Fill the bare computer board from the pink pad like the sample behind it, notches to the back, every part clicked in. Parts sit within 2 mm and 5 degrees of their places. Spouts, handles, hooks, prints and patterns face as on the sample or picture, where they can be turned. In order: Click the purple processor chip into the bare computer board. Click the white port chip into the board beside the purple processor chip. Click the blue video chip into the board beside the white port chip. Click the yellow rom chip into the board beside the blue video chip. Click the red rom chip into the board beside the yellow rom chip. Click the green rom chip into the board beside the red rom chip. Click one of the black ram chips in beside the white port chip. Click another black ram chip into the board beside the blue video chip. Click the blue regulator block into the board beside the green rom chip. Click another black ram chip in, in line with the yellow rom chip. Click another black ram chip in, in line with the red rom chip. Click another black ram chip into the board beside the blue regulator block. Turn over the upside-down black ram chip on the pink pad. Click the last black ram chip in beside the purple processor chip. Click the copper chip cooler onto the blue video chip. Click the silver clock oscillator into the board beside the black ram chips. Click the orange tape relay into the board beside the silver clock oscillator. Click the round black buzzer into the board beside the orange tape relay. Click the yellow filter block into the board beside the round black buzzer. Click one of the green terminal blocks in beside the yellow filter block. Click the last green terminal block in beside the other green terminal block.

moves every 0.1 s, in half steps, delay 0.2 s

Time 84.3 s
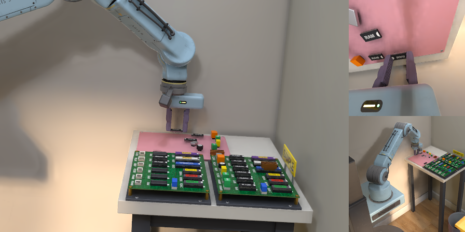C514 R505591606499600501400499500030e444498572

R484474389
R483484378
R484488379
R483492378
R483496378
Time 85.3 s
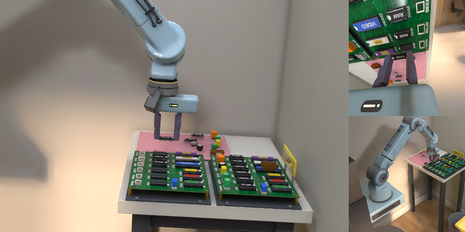C514 R498584546499600501400499500030e439478534

R491524438
R495528465
R499526488
R500518500
hold
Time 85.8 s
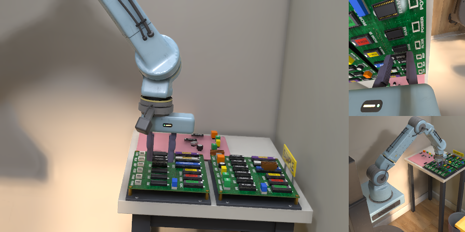C514 R496590528498600501400498500030e440481525

hold
hold
R499500503
R499504503
R499508503
R500514500
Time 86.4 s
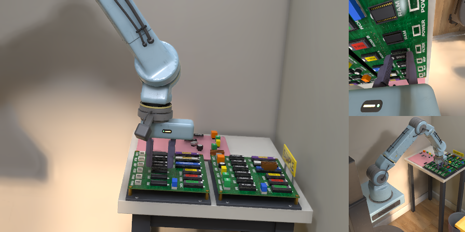C514 R496592529499600501400499500030e441481525

R500520500
R500524500500500500500
R498526501
hold
hold
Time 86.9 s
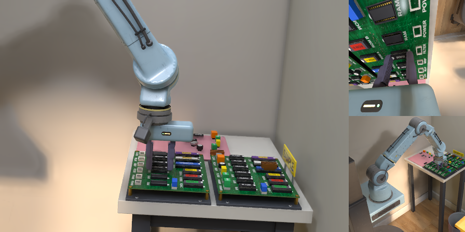C514 R496593529500600501400500500030e441482525

R498512501
R498502501
R498500501
R498500501501500502510
R498500501501500502505
hold
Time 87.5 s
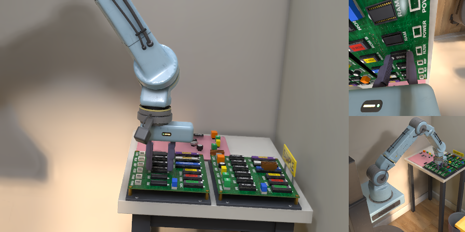C514 R496593529499600501400499500033e441482525

hold
hold
hold
R500482500
R503466505
R510458532
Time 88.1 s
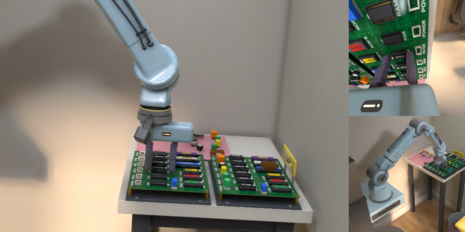C514 R496591529499600501400499500035e441481525

R520462567
R527474595
R533486614500498500500
R534496623
R534500623500498500500
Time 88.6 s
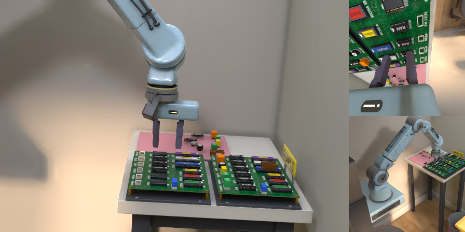C514 R500583545499600501400499500035e440480537

R534504620e519538580
R534508620500498500500
R532512616
R530516606500498500500
R526522589
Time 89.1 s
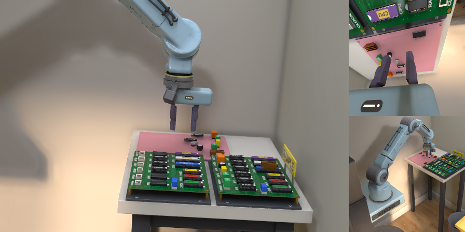C514 R509584579499600501400499498035e445491557

R519526570
R511528536
R504528512
R500518500
R500506500
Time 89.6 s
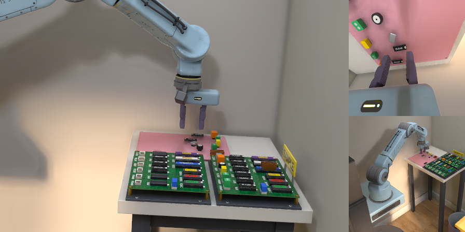C514 R514590597498600501400498497035e448503567

R500500500
hold
R500502500
R500512500
R500524500500498500500
R501524502
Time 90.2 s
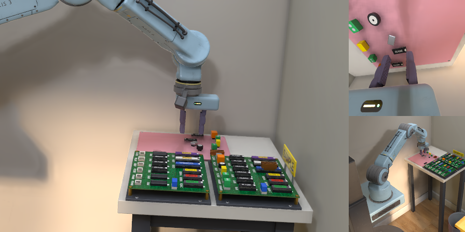C514 R514592597499600501400499497035e449504567

R500516500
R500506500
R500502500500500500465
hold
hold
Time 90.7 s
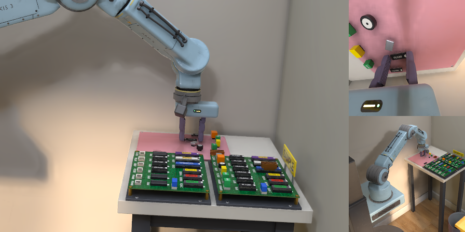C514 R514597597498600501400498497032e449506567

hold
hold
hold
R500482500
R499466496500502500500
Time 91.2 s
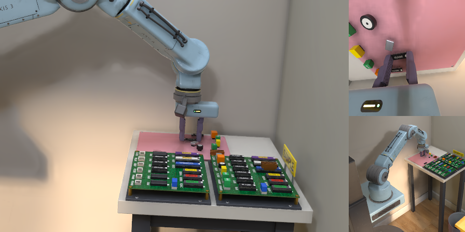C514 R514597597498600501400498497030e449506567

R497458478500512500500
R493462459500522500500
R491468445500540500500
R491478438500558500500
R492486435498576501500
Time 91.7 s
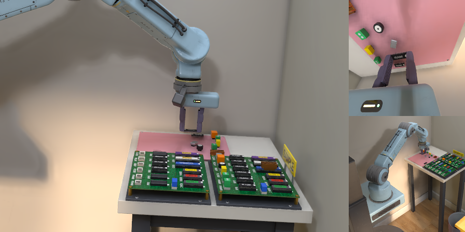C514 R513588591499600501400499509030e447497563

R490490434499590503500
R489492435500594500500
R489494432498596501500
R490492434498598501500
R492496435501596502500e492488503
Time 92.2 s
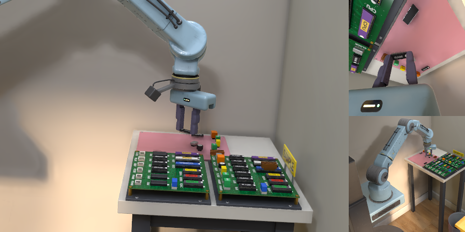C514 R511584573499600501437499577030e443489559

R492496435500596500500e492490503
R490498434498596501500e496494501
R489500435499596503500e497498499
R489500432501598502500
R490500434500596500500
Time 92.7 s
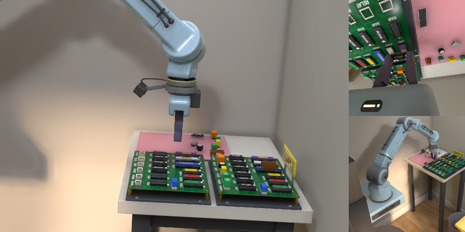C514 R508583555499600501524499597030e442487559

R489502432498596501500
R492504435499592503500
R490504434501590502500
R489504432500578500500
R490508434500560500500
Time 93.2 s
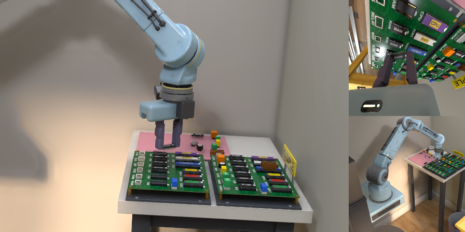C514 R506584537499600502591500541030e443488558

R491516438500540500500
R492522447500522500500
R496528469
R499528491500502500500e511520502
R498518501e507514507
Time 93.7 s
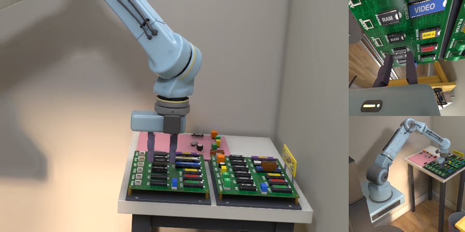C514 R504589520500600503600500500030e447492553

hold
hold
hold
R500502500
R500504500
R500510500
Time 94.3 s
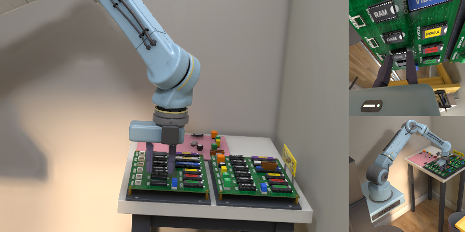C514 R504591520500600502600500500030e447494554

R500514500
R500516500
R500520500
R500526500
R500530500
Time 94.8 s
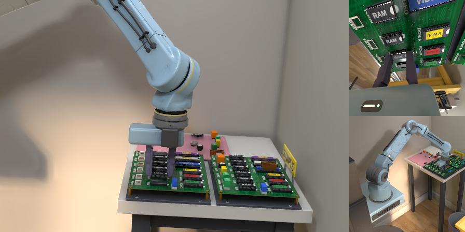C514 R504593520499600502600501500030e448495554

R500530500
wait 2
R500516500
R500504500
R500502500
R500500500500500500510
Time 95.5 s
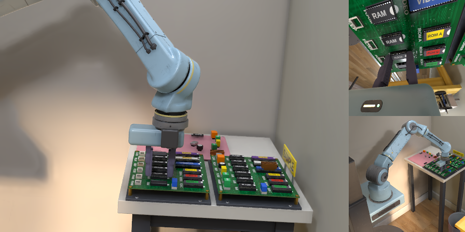C514 R504593520499600502600501500030e448495554

R500500500500500500505
hold
R500500500
hold
hold
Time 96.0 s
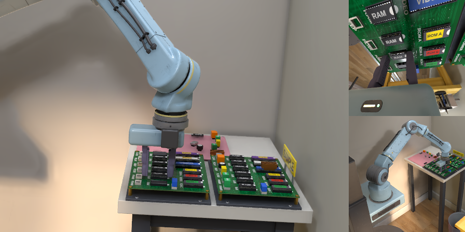C514 R504593520499600502600501499035e448495554

R500484500
R501468504
R506460530500494500500
R515464560497486499500
R521472590497472499500
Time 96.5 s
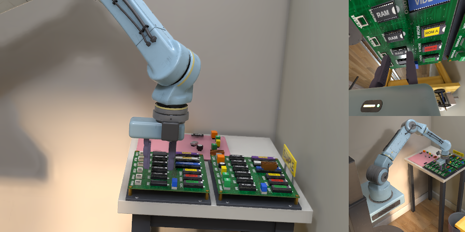C514 R505586525500600502600500503035e446492555

R526484608497456499486
R529494616497444499500
R529496619496438498500
R527498620496436498500
R527500620498434497500
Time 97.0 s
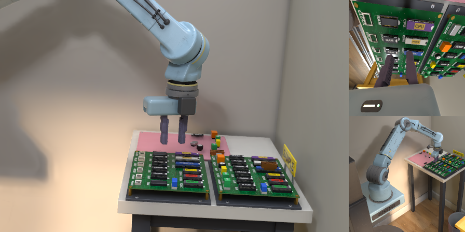C514 R511583555501600499588500548021e442491568

R528504617498434497500
R528502617498436497500
R529506619497436495500
R528508617498436494500e503544537
R526512611499438496500e508554533
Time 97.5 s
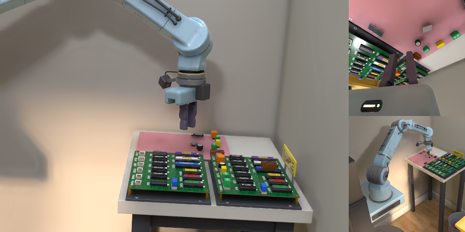C514 R517583584505600498548500588021e442498578

R524514605501444497500
R522520587501458497500
R515524563501474497500
R507528534501488497500
R504526512
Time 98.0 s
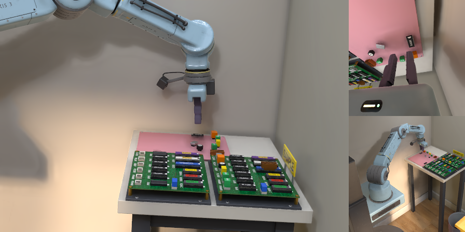C514 R523588610508600500505499600021e445515584

R501516502
hold
hold
hold
R500514500
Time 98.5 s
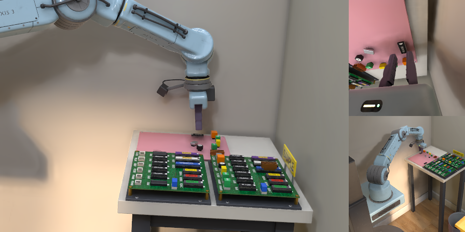C514 R523591611509600501504499600021e445518585

R498526501
R498526501
R499516498
R500508500
R500502500500500500479
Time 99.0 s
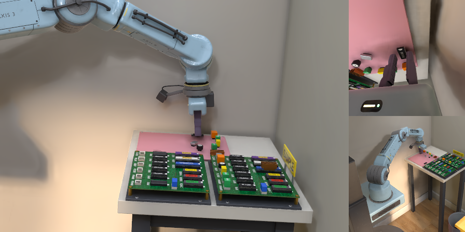C514 R523596611509600501504499600021e445520585

hold
hold
hold
hold
hold
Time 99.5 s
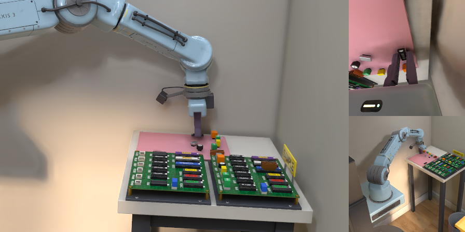C514 R523596611509600501504499600014e445520585

R500484500
R499468496
R491458470500510500500
R486460441500522500500
R481466423501540502500
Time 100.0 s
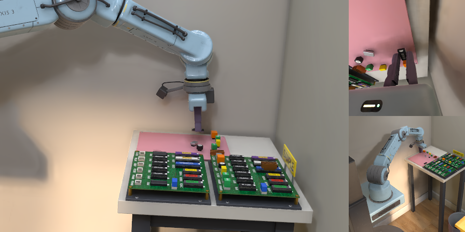C514 R522590607509600500509499600014e444514584

R479478414499556503500
R478486413498574501500
R478488413498586501500
R479490414498592501500
R478494413500594500500e495492503
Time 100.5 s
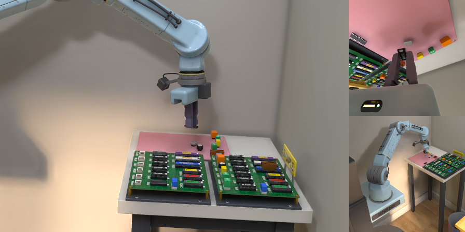C514 R517585586507600495562499579014e440500581

R478494413501594502500
R478494413501594502500
R480496412498596501500
R478500413498594501500
R479500410500594500500
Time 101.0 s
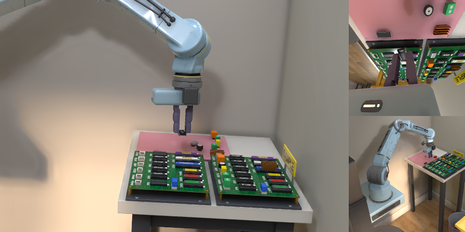C514 R512583562499600492600501500014e440498580

R478500408501596502500
R478502413501594502500
R478502413498594501500
R477502411498594501500
R478506413500586500500e524526471
